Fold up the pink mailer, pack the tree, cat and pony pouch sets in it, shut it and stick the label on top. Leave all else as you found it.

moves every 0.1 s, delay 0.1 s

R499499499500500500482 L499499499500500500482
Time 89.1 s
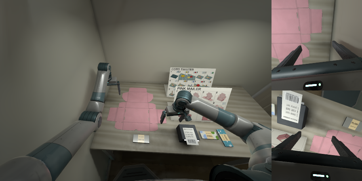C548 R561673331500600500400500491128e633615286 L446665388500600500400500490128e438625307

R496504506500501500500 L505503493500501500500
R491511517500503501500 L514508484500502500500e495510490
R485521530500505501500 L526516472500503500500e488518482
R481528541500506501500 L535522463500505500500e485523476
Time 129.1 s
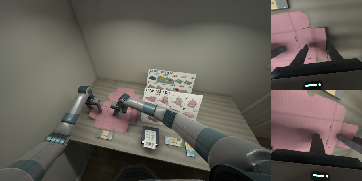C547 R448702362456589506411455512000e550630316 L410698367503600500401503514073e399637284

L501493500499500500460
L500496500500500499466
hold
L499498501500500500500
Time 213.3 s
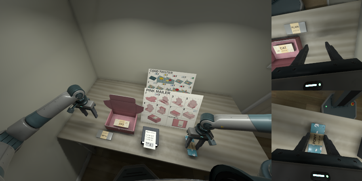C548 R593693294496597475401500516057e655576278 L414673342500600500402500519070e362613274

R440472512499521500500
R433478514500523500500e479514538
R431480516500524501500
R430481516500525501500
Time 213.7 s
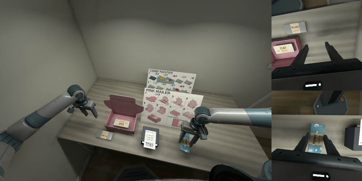C548 R580683298492597476405501532057e652578285 L414673342500600500402500519070e362613275

R431481516500525501500
R431481517500525500500
R431482518500525500500
R431483520500525500500e459519543
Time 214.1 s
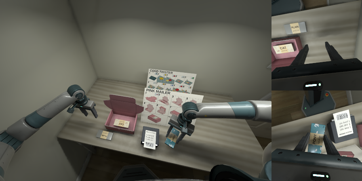C548 R555676303485597479419500559057e643583297 L414673342500600500402500519070e362613274

R431485521500525501500e456519541
R431487522501525501500e453519540
R432491523501525501500
R431494523501525501500
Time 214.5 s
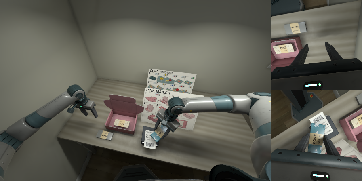C548 R534672310480597483438501578057e630590311 L415673341500600500402500519070e363613274

R431497524500525500500
R432500524500525500500
R432502525500524500500
R433503527501524501500
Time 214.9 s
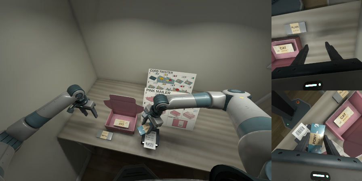C548 R512670318477597489461501592057e612597321 L415673341500600500402500519070e363613274

R434505528501524501500e439519519
R435507529501525501500
R436509530501525500500
R437510531501525500500
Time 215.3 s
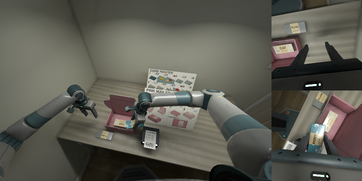C548 R494672325475597495484501599057e593604327 L415673341500600500402500519070e363613274

R443510530501522500500
R452509526501519501500
R467507518501514501500
R482503510
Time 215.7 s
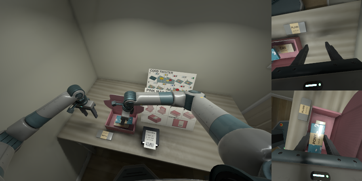C548 R472676336475597502512501599057e574609330 L415673341500600500402500519070e363613274

hold
R499499501
hold
hold
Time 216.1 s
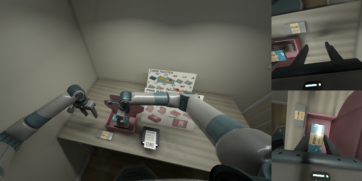C548 R467677338475597505519500598057e570610329 L415673341500600500402500519070e363613274

hold
hold
R502499499
R503499499
hold
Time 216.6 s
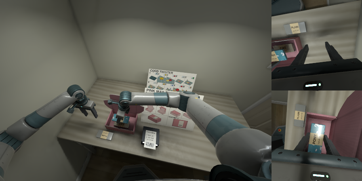C548 R467677339475597505519500598057e569610329 L415673341500600500402500519070e363613274

hold
hold
hold
R500512500
R500525500
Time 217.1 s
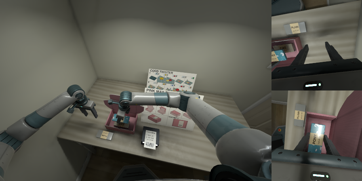C548 R468677339475597505519500598057e570610329 L415673341500600500402500519070e363613274

R500539500
R500543500
R501539499
R501529499
